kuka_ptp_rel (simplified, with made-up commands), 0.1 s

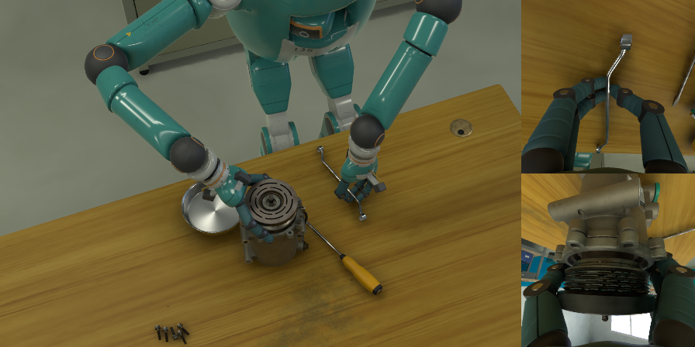R joints 83 87 -53 94 -58 54 40, 599 -263 154, 33 61 -72, -91 40 -8, 108, tips 0 -64 147, 12 61 148, -12 61 149. L joints 141 22 -129 79 -43 44 -17, 533 -50 17, 2 -10 -99, 26 -96 10, 0, tips 0 9 145, 12 -8 146, -12 -8 146. Torso joints 375. Camera 1522 -479 1729, -54 12 -83, 28 96 -4

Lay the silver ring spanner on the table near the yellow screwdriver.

R: PTP_REL {A1 -0.18, A2 0.32, A3 0.34, A4 0.19, A5 0.42, A6 -0.28, A7 -0.23}
R: GRIP(92.9)
L: PTP_REL {A1 0.41, A2 0.26, A3 0.15, A4 0.26, A5 0.07, A6 0.27, A7 0.03}
L: GRIP(0.0)
